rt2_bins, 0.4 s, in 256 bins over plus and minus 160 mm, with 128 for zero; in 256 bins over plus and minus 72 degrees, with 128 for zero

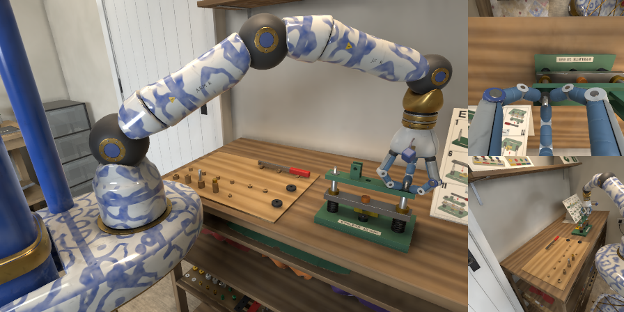R 542 -377 135, 1 0 -100, 31 95 1, 18, tips 0 -18 132, 14 7 132, -14 8 132. Base. Camera -104 -559 464, 59 72 -38, 76 -65 -6

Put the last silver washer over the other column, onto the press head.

0 128 128 128 128 128 128 210 128 123 128 133 131 129 123 131 129 128 128 128
